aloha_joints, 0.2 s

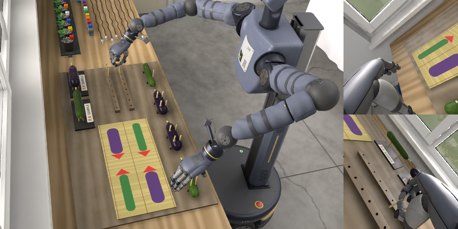R joints 66 52 -75 77 89 -40 -20, 656 -285 872, 12 5 -99, 80 59 12, 0, tips 17 36 106, 19 53 108, 7 43 70, -10 40 62, -22 40 56. L joints 7 122 -35 116 79 -22 46, 430 510 973, 0 0 -100, -97 -22 0, 96, tips 15 12 123, 21 -106 124, 4 -106 125, -13 -107 122, -28 -104 102. Torso joints 679. Base. Camera 653 1295 2042, -13 -71 -69, -99 12 6
[0.114, 2.121, -0.618, 2.017, 1.375, -0.387, 0.811, 1.00, 0.015, 0.012, 0.123, 0.021, -0.106, 0.124, 0.004, -0.106, 0.125, -0.013, -0.107, 0.122, -0.028, -0.104, 0.102, 1.159, 0.915, -1.316, 1.348, 1.554, -0.695, -0.344, 0.00, 0.017, 0.036, 0.106, 0.019, 0.053, 0.108, 0.007, 0.043, 0.070, -0.010, 0.040, 0.062, -0.022, 0.040, 0.056, 0.679, 0.000, 0.000, 0.000]

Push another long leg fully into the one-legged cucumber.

[0.113, 2.120, -0.619, 2.016, 1.372, -0.386, 0.813, 1.00, 0.015, 0.012, 0.123, 0.021, -0.106, 0.124, 0.004, -0.106, 0.125, -0.013, -0.107, 0.122, -0.028, -0.104, 0.102, 1.129, 1.010, -1.305, 1.441, 1.710, -0.742, -0.563, 0.00, 0.017, 0.037, 0.106, 0.019, 0.051, 0.107, 0.007, 0.043, 0.070, -0.010, 0.040, 0.062, -0.021, 0.040, 0.056, 0.679, 0.000, 0.000, 0.000]
